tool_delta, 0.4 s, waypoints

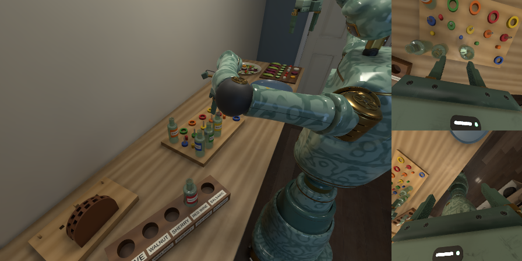R 496 191 1016, 0 100 0, 93 0 36, 110. L 84 446 735, -16 98 12, 62 1 78, 50. Base. Camera 653, -1 61 79, 100 2 0

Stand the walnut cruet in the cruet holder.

R500500500 L511532513499502500500 B500500500
